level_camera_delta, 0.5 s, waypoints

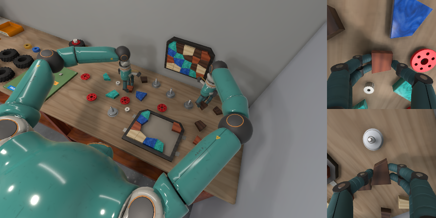R 258 651 514, -1 100 0, 80 1 60, 29, tips 0 -25 146, 12 20 146, -12 24 147. L -161 707 655, 1 100 0, -19 0 -98, 37, tips 0 28 145, 12 -27 146, -12 -26 146. Base. Camera 1610, 6 81 58, 100 -7 0

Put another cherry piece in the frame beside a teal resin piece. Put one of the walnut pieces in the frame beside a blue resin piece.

R330486410500452499485t500511497i500493498m500490497 L500500500500500500485t500489497i500507498m500509498
